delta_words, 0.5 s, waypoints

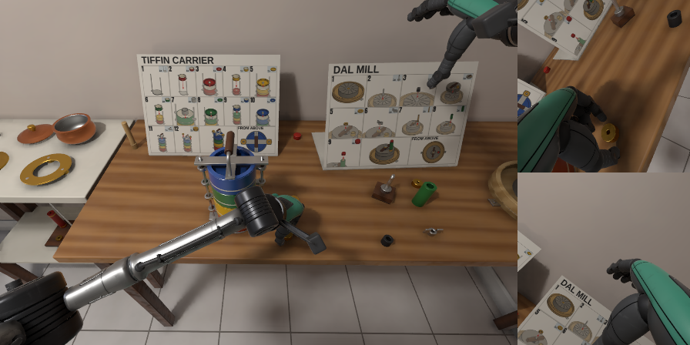R 295 163 466, -10 82 56, -14 -57 81, 96, tips 15 -19 120, 21 113 120, 3 113 122, -12 114 118, -26 105 102. L 68 519 307, 0 100 0, -57 0 -82, 26, tips 16 -18 124, 16 -75 125, 6 -44 75, -10 -41 66, -21 -39 60. Base. Head 0 42. Camera 542, 0 72 70, 100 0 0

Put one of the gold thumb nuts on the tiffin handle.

R right 0t499500500i500500499m500500500r500500500l499502498 L down 5 tipaway 0 close 6t499495500i499504500m500500500r500500500l500500500 B500500500
